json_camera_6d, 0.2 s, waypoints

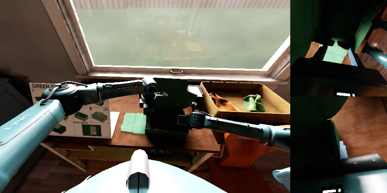R 235 153 644, 5 24 97, 100 7 -7, 9. L 18 106 584, 1 74 68, -5 68 -74, 66. Base. Camera 571, 0 -74 -67
{"right": {"position": [0.235, 0.153, 0.644], "rotation": [0.085, -0.968, 0.237, 0.995, 0.070, -0.071], "gripper": 0.009}, "left": {"position": [0.018, 0.106, 0.584], "rotation": [0.999, 0.029, -0.040, -0.049, 0.676, -0.735], "gripper": 0.066}, "base": [0.000, 0.000, 0.000]}

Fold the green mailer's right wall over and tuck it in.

{"right": {"position": [0.249, 0.155, 0.646], "rotation": [0.078, -0.974, 0.211, 0.995, 0.064, -0.075], "gripper": 0.000}, "left": {"position": [0.008, 0.107, 0.578], "rotation": [0.994, -0.077, 0.076, 0.108, 0.673, -0.732], "gripper": 0.026}, "base": [0.000, 0.000, 0.000]}
